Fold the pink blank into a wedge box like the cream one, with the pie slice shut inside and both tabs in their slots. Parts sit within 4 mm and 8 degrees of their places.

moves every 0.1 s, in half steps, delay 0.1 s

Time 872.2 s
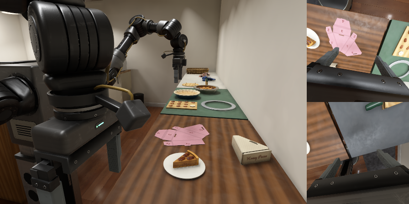C516 R478554303500600500467500405110e419475286 L538546504500600500533500595110e483467533

hold
R500496500 L500496500
R500486500e500486500 L500486500e500486500
R500470500e500470500 L500470500e500470500
R500456500e500458500 L500456500e500458500
R498448500e498452502 L498446500e498452496
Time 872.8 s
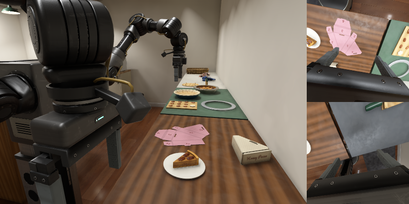C516 R479550303500600500467500405110e419470286 L538542504500600500533500595110e482461533

R498446500e498452502 L498446500e498452496
R500452500e500454502 L500454500e498454498
R500458500e500458500 L500458500e500458500
R500460500e500458500 L500460500e500458500
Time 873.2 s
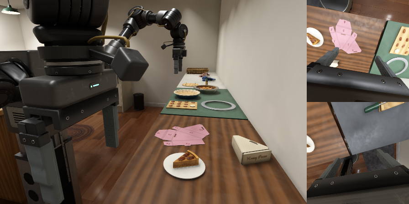C516 R478540303500600500467500405110e419461286 L538531504500600500533500595110e482452532

R500460500e500458500 L500460500e500458502
R500456500e502456500 L500456500e500456500
R500456500e502456500 L500456500e500456500
R500456500e500458500 L500456500e500458500
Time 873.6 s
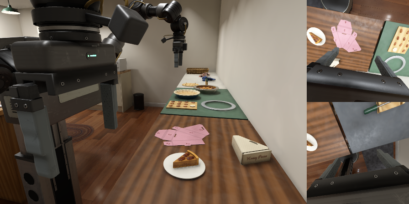C516 R478531303500600500467500405110e419452286 L538522504500600500533500595110e482443532

R500460500e500460500 L500460500e500460502
R500464500e500462498 L500464500e502462504
R500474500e504466496 L500474500e505466506
hold
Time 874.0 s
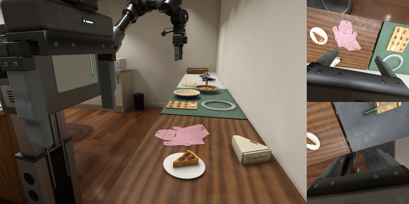C516 R478523303500600500467500405110e419444286 L538514504500600500533500595110e482435533

hold
L500500500
R500496500
hold
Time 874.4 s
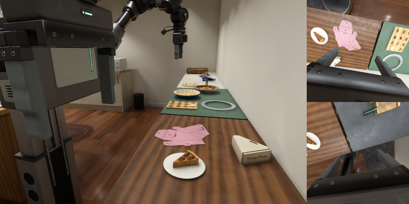C516 R479523303500600500467500405110e419443285 L538514504500600500533500595110e483434533

B499500499
B492500495
B478500488
B463501479
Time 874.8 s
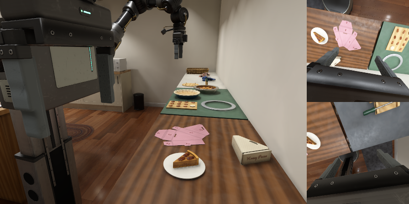C516 R477523303500600500467500406110e414443287 L538514503500600500533500594110e480434533

B451501472
R482494502 L482492502 B442502468
R486496501 L488494501 B439502467
B441502467
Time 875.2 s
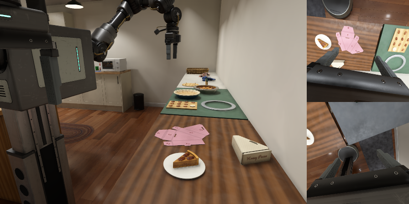C516 R445522305500600500459500409110e380443294 L523513499500600500541500591110e469434534

B449501473
B459501479
B474500486
R508502499 L506502499
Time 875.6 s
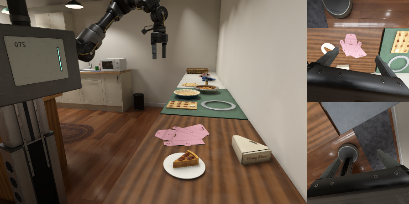C516 R417522309500600500452500412110e355443302 L509513497500600500548500588110e460434535

B502500507
B510500521
R512502497 B516501537
L504502504 B521501551
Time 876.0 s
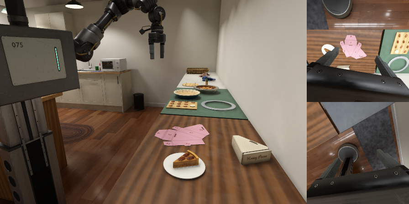C516 R423522310500600500455500411110e366443301 L509513501500600500545500589110e457434539

R503498506 L501502508 B525502561
R501498506 B528502569
L500500504 B530502573
B532502575
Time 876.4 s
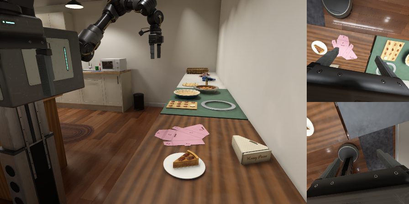C516 R456522320500600500472500404110e403443300 L505514524500600500528500596110e447434552

R502500500 B532502576
B530502572
B527502564
B523501554
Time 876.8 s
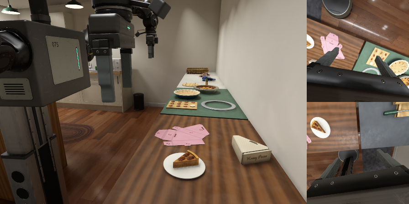C516 R493523338500600500493500400110e444443307 L497514548500600500507500600110e434434563

R494498499 L496498498 B517501542
B512501529
R493500493 B506501514
L499498494
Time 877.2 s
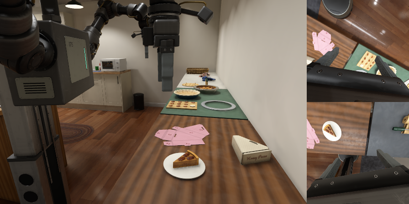C516 R510522351500600500504500400110e461443313 L491514560500600500495500600110e428434566

hold
hold
hold
hold
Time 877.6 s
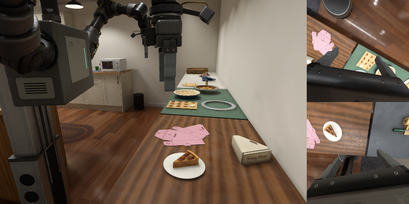C516 R509522350500600500504500400110e460443312 L491513559500600500496500600110e428434566

hold
R500500498
hold
hold
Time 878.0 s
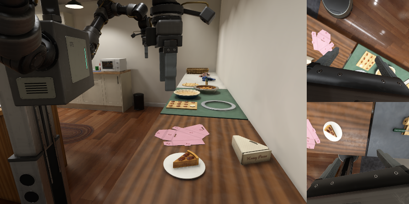C516 R509522350500600500504500400110e460443312 L491514559500600500496500600110e428434566

hold
R501516528500488500460 L485518548489492491460 B500500500
R502532556502476498460 L471540593476486482460e421562574
R501540574502468498460 L461568612468484479460e406592590
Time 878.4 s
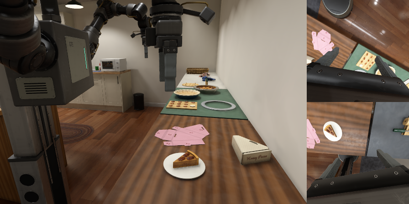C516 R509525353500600500510500400110e463444314 L489515564504600496492505600099e420441574

R500538576502468498500 L462588600468488479464e418610585
R501542570502468498460 L473608573470492481500
R504548562502468500460 L484620544470496483500
R506552558502468500460e551532529 L499630512472500485500
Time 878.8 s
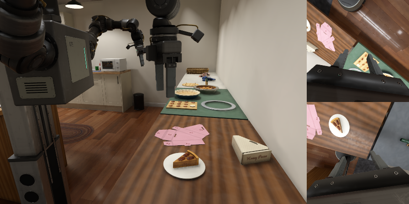C516 R509533369502600501532501405066e472446321 L482534583519594474487529595056e406466590

R506550558504470498460 L509632491473504487500
R502550560504470498460 L519632470475510488500
R502548562502468498470 L528622455479514488500
R502550560502468498500 L536610436481516488500
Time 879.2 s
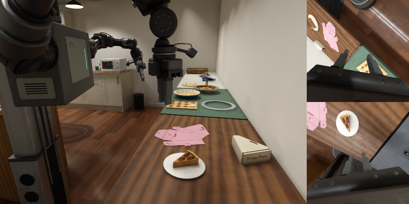C516 R510543380502600503552502415009e482453328 L485561580526585455495548588056e408491596

R502554558502468498500 L546592419481520490500e548652497
R504556556504470498500 L556552398483526490500
R503556554504468500500 L566518377487532487500e576600478
R503556552502468500500 L564500373491532487500e578554478
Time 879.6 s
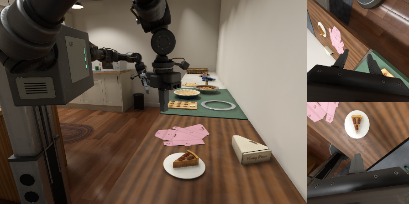C516 R511555393502600505570502429000e491459338 L495577562524576440513559580056e420517594

R501558550502468498500 L561494369493534487500e588528477
R499558550502470498500 L558494374497536486500e594522471
R501558550504470498500 L556496374499538486500e599516464
R503560548502470498500 L554500374503538486500e602510458
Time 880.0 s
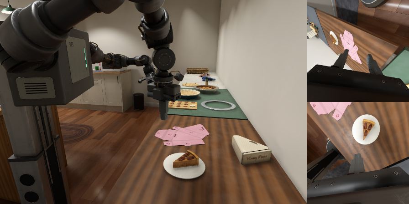C516 R511567404501600506584502446000e498467349 L508576535515572432538559571056e439523588

R503562548502470498500 L554500374504540483500e607502449
R501562546502468498500 L552502376508544481500e610496439
R500564544504468498500 L550512376512546479500e615488428
R500564542504470498500 L551532382518548476500e612492414
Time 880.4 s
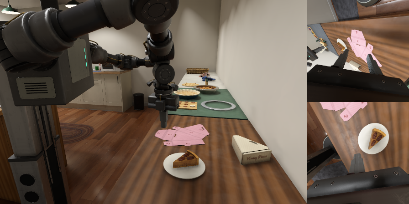C516 R511580414501600508594502467000e503477359 L519577510502574433564550557056e462522575

R500566542502470498500 L553552388522550474500e611498399
R500568540502470498500 L558566398527554469500
R500568540502470498500 L565574407533558465500
R500568540502470498500e509552545 L576578418540564460500
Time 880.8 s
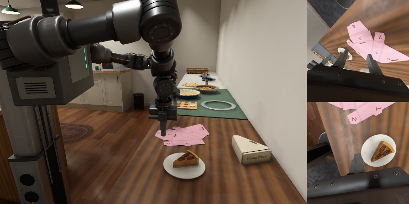C516 R511594422500600509599501488000e506488368 L530588487495584446590527534056e484522552

R499564534502472498500e506556538 L580574434544562457500
R500542522502482498500 L556548460531540469500
L523520488515514486500
hold
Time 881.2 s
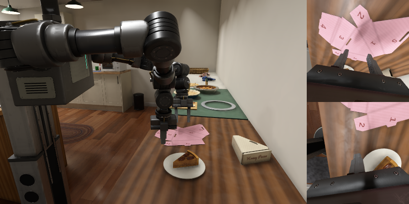C516 R512604428500599510600500504000e507495374 L543601476501595469600501504056e495519532

R496496504500500500500 L497500506
hold
L502500498500500500500
L502500498
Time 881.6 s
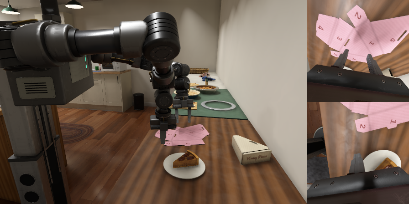C516 R511604429500599510600500504000e507495374 L543601477501595469600500504056e494519532

R500500498
hold
L496500502
R498500500
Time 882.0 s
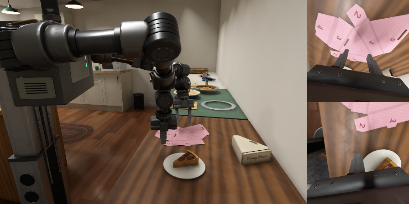C516 R511604428500599510600500504000e507495374 L543601476501595469600500504056e494519532

L498500500
hold
hold
hold
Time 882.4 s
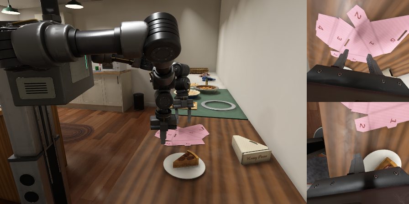C516 R511604428500599510600500504000e507495374 L543601476501595469600500504056e494520532

R490500503502500500500 L509526493488500499500
R480502504504498502500e501516486 L519552486476502498500
R476506504506498501500e502522476 L522568484470502499500
R478506504506498501500e502524476 L523562486472502499500
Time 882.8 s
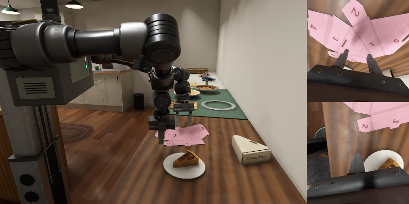C516 R508605429499599513600500505000e507498371 L546609474501590457600500503056e493526531

R478504504506498499500 L515546490482502500500
R476504504506498499500 L506528495
R474504505508498501500 L500518498
R474504505 L496516500
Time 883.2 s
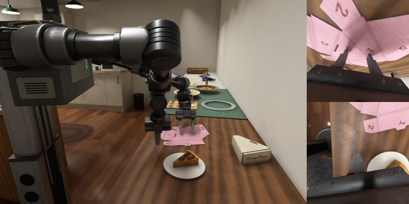C516 R504606430499598518600500506000e507501368 L548616473501587450600500502056e493531526

R477504506506498501500 L488514499
R479506506506498499500 L474514501500498500500
R479506506506498499500 L454514501
R477504506506500501500 L438514500502498502500
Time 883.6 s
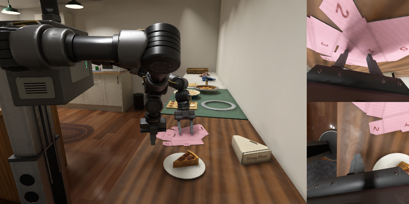C516 R499607431498598522600500507000e507503366 L544616473502586449600499503055e490533532

R477504506506500501500 L430514499502498502500
R476504504506498501500 L428514499
R478504504506498501500 L430514501500498500500
R479504506506498501500 L432514501500496500500
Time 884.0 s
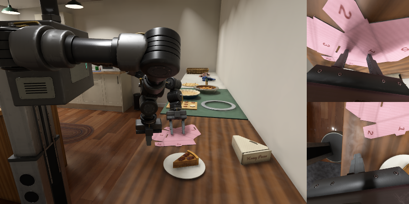C516 R494607432497597526600501508000e507506364 L532616473503586449600499505055e484537543

R479506506506498499500 L432514501
R477504506506498499500e499510492 L432514499502498502500
R476504504508498501500e497508494 L430514499
R478504504e499510490 L430514499502498502500e471512533
